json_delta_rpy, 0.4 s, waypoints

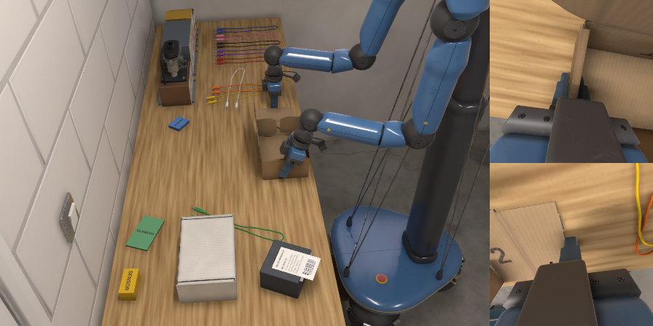R 474 -305 872, 0 -1 -100, -2 -100 1, 0. L 490 109 890, 39 2 -92, -2 -100 -4, 14. Base. Camera 649 1353 2056, -2 -75 -67, -100 7 -5

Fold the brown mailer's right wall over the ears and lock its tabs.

{"right": {"position": {"x": 0.3, "y": 4.5, "z": 0.1}, "rotation": {"roll": 7.5, "pitch": -0.2, "yaw": 0.0}}, "left": {"position": {"x": 0.7, "y": 0.2, "z": -2.0}, "rotation": {"roll": 1.1, "pitch": 0.0, "yaw": 0.0}, "grip": 0.12}}
